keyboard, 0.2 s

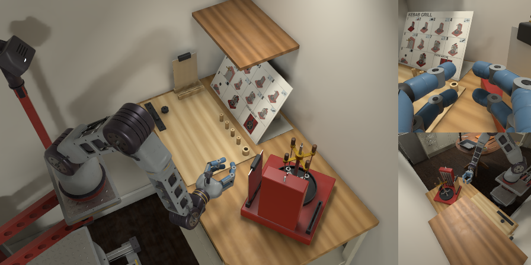R 39 1220 862, 57 11 82, 82 0 -57, 18, tips 18 -17 147, 18 17 147, -18 17 147, -18 -17 147. Base. Camera 1421, -4 77 64, 100 5 0

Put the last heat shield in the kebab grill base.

> a13 f5 w44 e1
